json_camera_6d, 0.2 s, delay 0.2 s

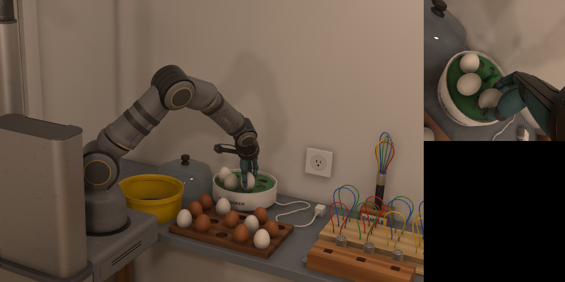R 108 119 1986, -2 94 33, 35 -30 89, 36, tips 13 14 104, 18 63 105, 3 62 105. Base. Camera 1701, 3 -94 -33
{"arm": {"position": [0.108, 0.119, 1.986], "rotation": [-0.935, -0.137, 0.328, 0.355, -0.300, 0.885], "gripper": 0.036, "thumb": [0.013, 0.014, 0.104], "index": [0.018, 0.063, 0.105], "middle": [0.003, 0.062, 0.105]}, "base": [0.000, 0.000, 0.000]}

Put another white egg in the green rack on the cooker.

{"arm": {"position": [0.108, 0.130, 1.990], "rotation": [-0.935, -0.136, 0.328, 0.355, -0.301, 0.885], "gripper": 0.038, "thumb": [0.013, 0.013, 0.104], "index": [0.018, 0.065, 0.105], "middle": [0.003, 0.063, 0.105]}, "base": [0.000, 0.000, 0.000]}
